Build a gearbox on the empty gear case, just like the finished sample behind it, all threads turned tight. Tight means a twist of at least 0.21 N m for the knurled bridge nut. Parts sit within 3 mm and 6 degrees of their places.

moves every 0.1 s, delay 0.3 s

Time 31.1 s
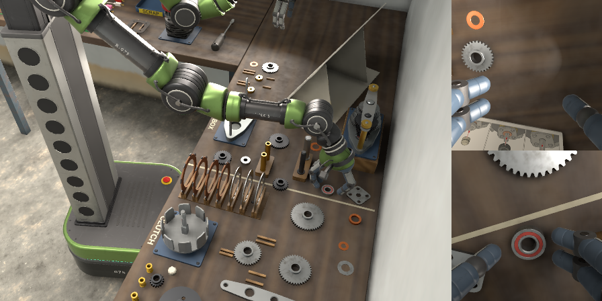C546 R566754455498600501415498553047t500467646i512531647m488531647e469688485 L550720622500600500551500586067t500543645i512458647m488458647e463703610

hold
hold
R499499501t500505500i500495500m500495500
hold
Rt500505500i500495500m500495500
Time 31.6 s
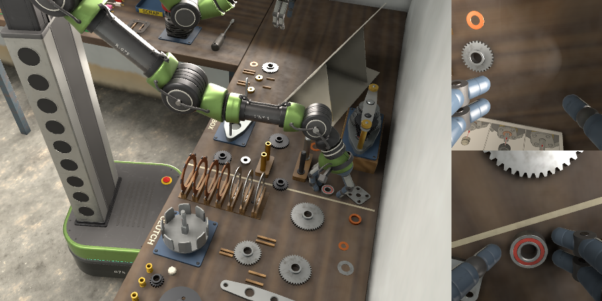C546 R566755455498600501415498553047t500467646i512531647m488531647e469688485 L550720622500600500551500586067t500543645i512458647m488458647e463703610

Rt500505500i500495500m500495500
Rt500505500i500495500m500495500
Rt500505500i500495500m500495500
Rt500505500i500495500m500495500
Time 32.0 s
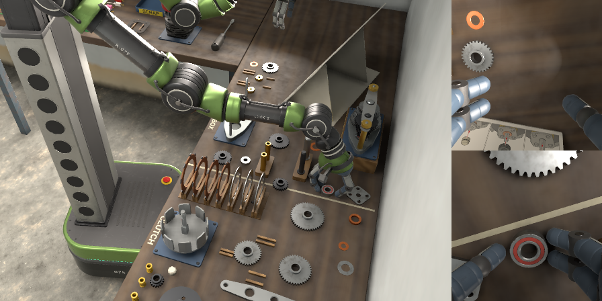C546 R566755455499600501415498553036t500473646i512526647m488526647e469688486 L550720622500600500551500586067t500543645i512458647m488458647e463703610

Rt500501500i500499500m500499500
Rt500507497i500495498m500495498
Rt500513495i500490497m500490497
Rt500518493i500487495m500486495
Ri500487496
R499496500
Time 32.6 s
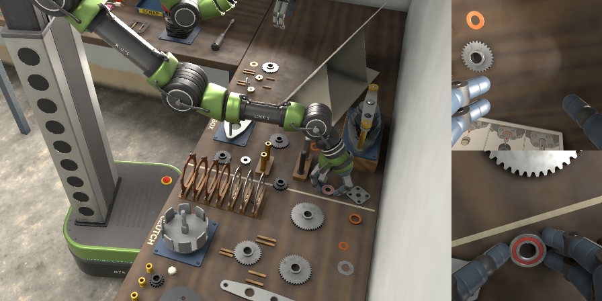C546 R566755455498600501415498553028t500477645i512522647m488522647e469688486 L550720622500600500551500586067t500543645i512458647m488458647e463703610

R499490500
R499481500
R498470501
R496459503
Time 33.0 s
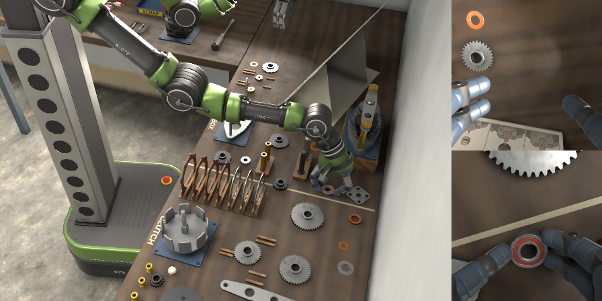C546 R566755455498600501415498553026t500478644i512521646m488522647e469688486 L550720622500600500551500586067t500543645i512458647m488458647e463703610

R493448506500501500500
R488442512500502500500
R481441518500503500500
R474444526500504500500
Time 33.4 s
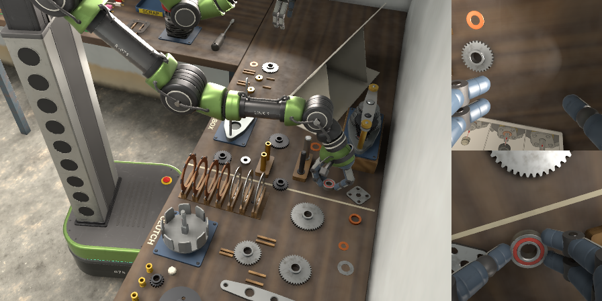C546 R566745456499600501415498553026t500478644i512521646m488522647e467689486 L550720622500600500551500586067t500543645i512458647m488458647e463703610

R467450532500505501500
R462458538500505501500
R458467543500506501500
R455475545500506501500
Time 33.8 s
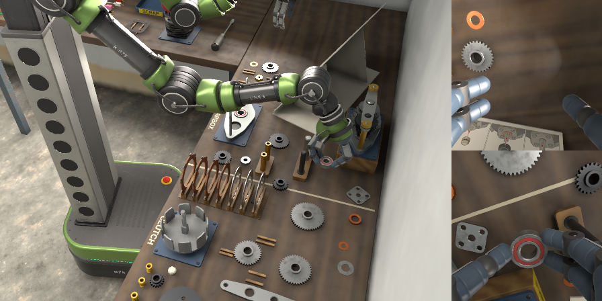C546 R561728461499600501417499555026t500478644i512521646m488522647e464692489 L550720622500600500551500586067t500543645i512458647m488458647e463703610

R452483547501506501500
R451491548501505501500
R450498549501505501500
R451505549500504501500
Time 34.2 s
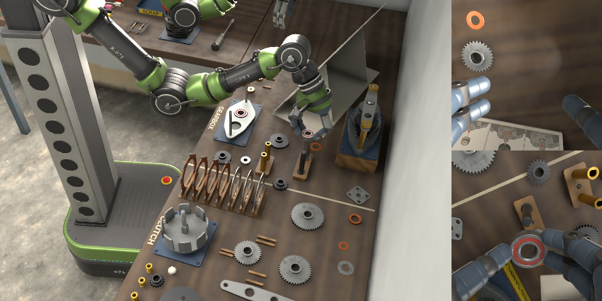C546 R546715476499600501421499561026t500478644i512521646m488522647e456700497 L550720622500600500551500586067t500543645i512458647m488458647e463703610

R451511549500504501500
R453517548t500515495i500487496m500486495
R454523546500502501500
R456529543
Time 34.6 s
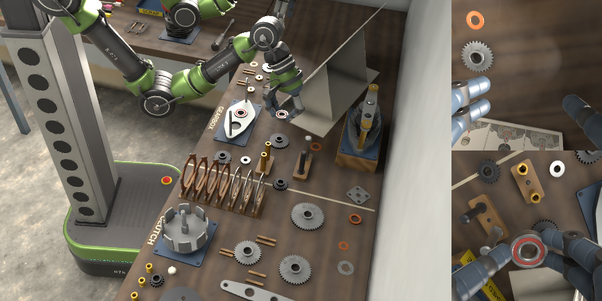C546 R530714493499600501425499566026t500478644i512521646m488522647e444707504 L550720622500600500551500586067t500543645i512458647m488458647e463703610

R458535540
R462541536501500501500
R467547531
R475548524
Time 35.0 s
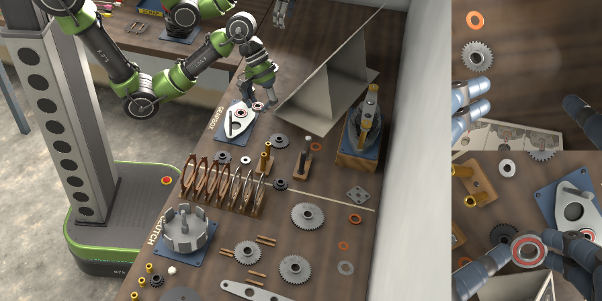C546 R515722508499600501426499567026t500478644i512521646m488522646e429713508 L550720622500600500551500586067t500543645i512458647m488458647e463703610

R483546516
R489539509
R494529504
R497519502
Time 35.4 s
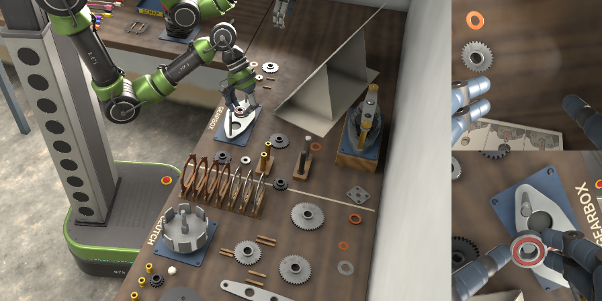C546 R506736518498600501426498567026t500478644i512521646m488522646e418716507 L550720622500600500551500586067t500543645i512458647m488458647e463703610

hold
hold
hold
hold
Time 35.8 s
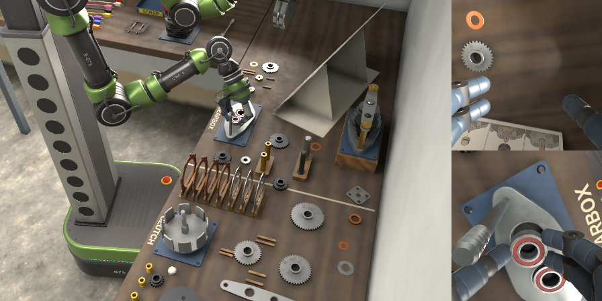C546 R503747520498600501426497567026t500478644i512521646m488522646e413717506 L550720622500600500551500586067t500543645i512458647m488458647e464703610

R499500498
R498502497500500501500
R498504497
R499505499
hold
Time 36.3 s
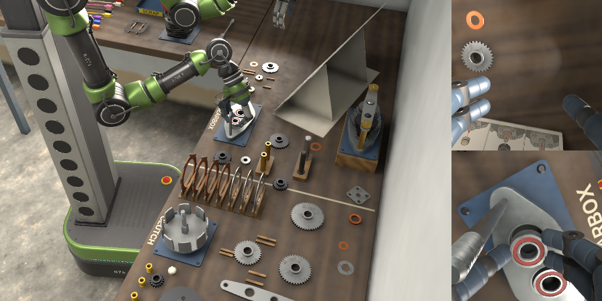C546 R503748520498600502426497567026t500478644i512521646m488522646e413717506 L550720622500600500551500586067t500543645i512458647m488458647e463703610

R499501500
hold
hold
R499499500500499500500t500507498i500493498m500493498
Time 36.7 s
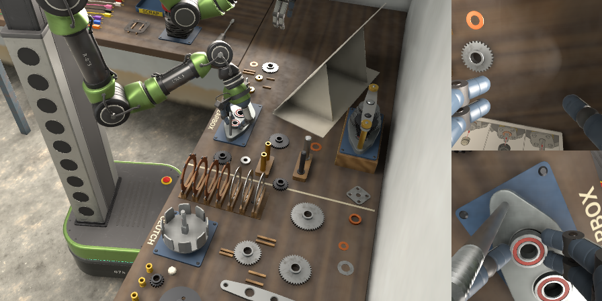C546 R503750520497600502426497567026t500478644i512521646m488522646e413717506 L550720622500600500551500586067t500543645i512458647m488458647e463703610

Rt500499500i500499500m500499500
Rt500499500i500502500m500501500
Rt500498500i500503500m500503500
R499497500500500499500t500498500i500503500m500503500
R499495500i500502500
R498490500499501498500i500502500m500502500
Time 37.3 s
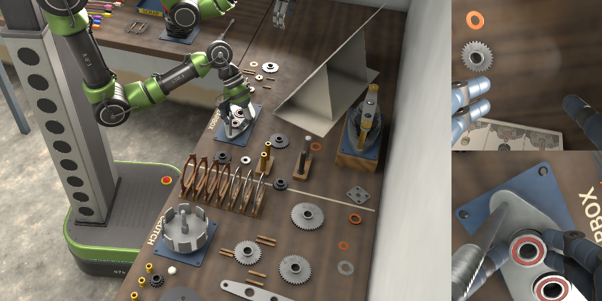C546 R503750520497600501425497567031t500476645i512523647m488523647e412717506 L550720622500600500551500586067t500543645i512458647m488458647e463703610

R498487501498501497500t500499500i500502500m500502500
R498489501t500498500
hold
hold
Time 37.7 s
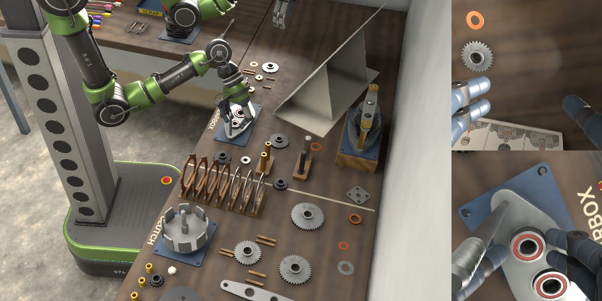C546 R503747520499600501426499567035t500474645i512526647m488526647e412717506 L550720622500600500551500586067t500543645i512458647m488458647e463703610

hold
Rt500500501
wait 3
R500500500
hold
hold
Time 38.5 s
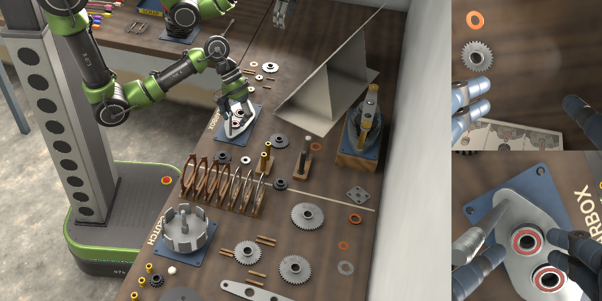C546 R503746520500600500426500567037t500472646i512527647m488527647e412717506 L550720622500600500551500586067t500543645i512458647m488458647e463703610

hold
Rt500505500i500496500m500495500
Rt500513500i500488500m500488500
Rt500513500i500488500m500488500
Rt500508500i500488500m500488500
Rt500504498i500497499m500496499
Rt500503500i500497500m500497500
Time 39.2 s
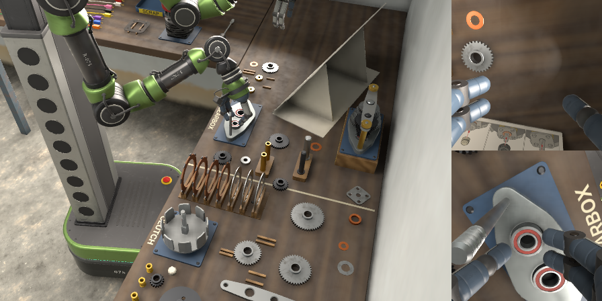C546 R503746520500600500426500567023t500480646i512520647m488520647e412717506 L550720622500600500551500586067t500543645i512458647m488458647e463703610

Rt500504499i500498499m500498499
Rt500507498i500495499m500495499
R499500499t500501500i500499500m500499500
R498504499t500503499i500497499m500497499
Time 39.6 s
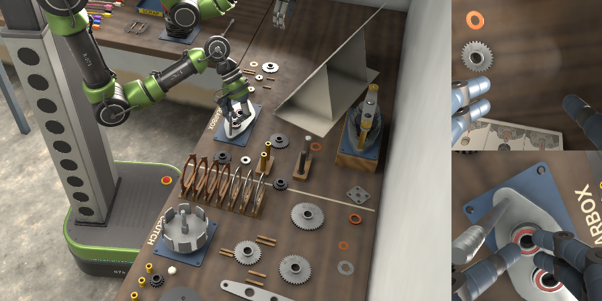C546 R503746520500600500426500567008t500487645i512513646m488512647e412717506 L550720622500600500551500586067t500543645i512458647m488458647e463703610

R498509499t500497502i500501501m500501501
R498512500t500498501
R498514500i500501501
R498515500t500498501
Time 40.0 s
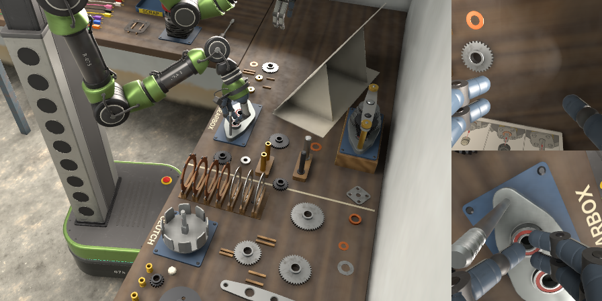C546 R503747520500600500426500567002t500490644i512510646m488510646e412717506 L550720622500600500551500586067t500543645i512458647m488458647e463703610

R498517500t500498501
R498517499t500497501m500502501
R498519499i500502501
Rt500497502
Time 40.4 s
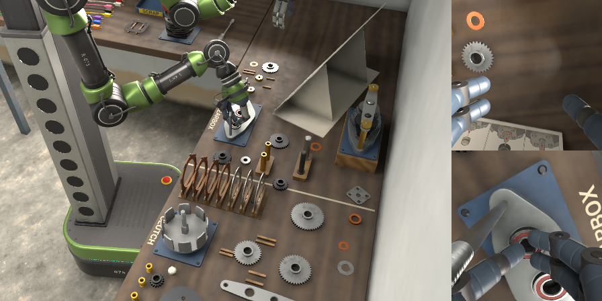C546 R503749520501600500426501567003t500490645i512510646m488510646e411717505 L550720622500600500551500586067t500543645i512458647m488458647e463703610

R499519499t500497501m500502501
Rt500502500i500499500m500498500
R498517499t500506498i500495499m500495499
R498511499t500508498i500494499m500494499
R498502500t500506498
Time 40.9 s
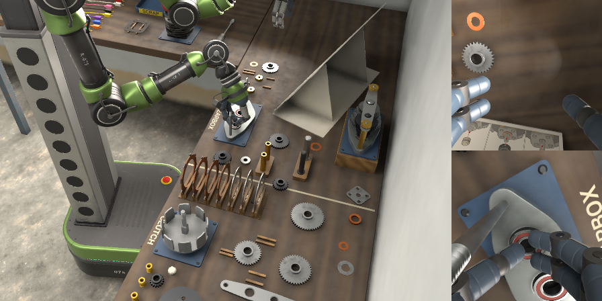C546 R503749520501600499426501567003t500489644i512510645m488510645e411717505 L549720622500600500551500586067t500543645i512458647m488458647e464703610

R499492498
R499485498t500493504i500506504m500506504
R499481499i500506503m500506503
R498482500t500494503
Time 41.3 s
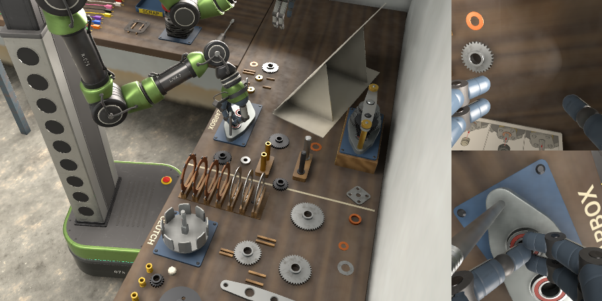C546 R503750521500600500426500567000t500495642i512505644m488505644e411717506 L550721622500600500551500586067t500543645i512458647m488458647e464703610

hold
L498499500
hold
hold
